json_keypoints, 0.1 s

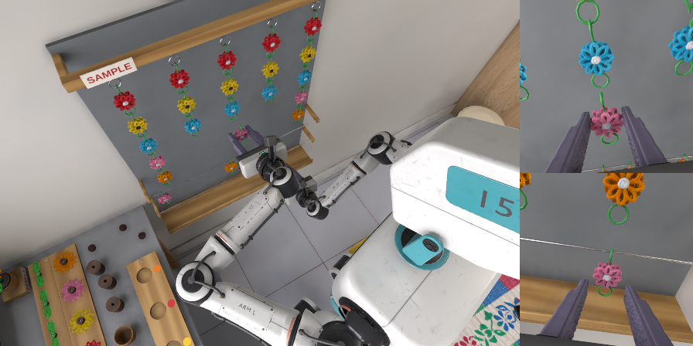R 563 -155 1, 90 -23 -37, -25 -97 0, 52. L 603 -1 362, 90 -23 -38, -25 -97 0, 45. Base. Camera 144 354 1190, 34 -33 -88, -69 -73 0
{"right": {"points": [455.6, -127.4, 46.1, 572.3, -119.9, 1.2, 554.5, -189.8, 1.1]}, "left": {"points": [495.3, 26.2, 407.2, 594.7, -32.9, 361.7, 611.0, 30.2, 361.7]}, "base": [0.0, 0.0, 0.000]}

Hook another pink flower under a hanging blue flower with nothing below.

{"right": {"points": [462.6, -128.5, 46.2, 579.3, -121.1, 1.2, 561.5, -191.0, 1.1]}, "left": {"points": [504.2, 25.0, 406.1, 604.0, -33.1, 360.6, 619.7, 28.0, 360.7]}, "base": [-0.1, 0.0, 0.000]}
